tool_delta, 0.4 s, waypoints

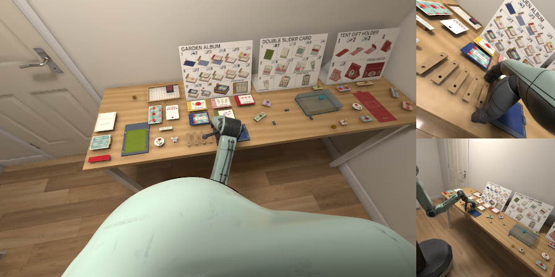R 46 699 470, 0 100 2, -16 -2 99, 98, tips 20 -2 149, 31 115 150, 8 115 150, -14 48 80. Base. Head -19 58. Camera 719, 0 84 54, 100 0 0

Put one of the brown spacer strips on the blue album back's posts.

R501499499499500500496t500504500i500498500m500496500r500500500
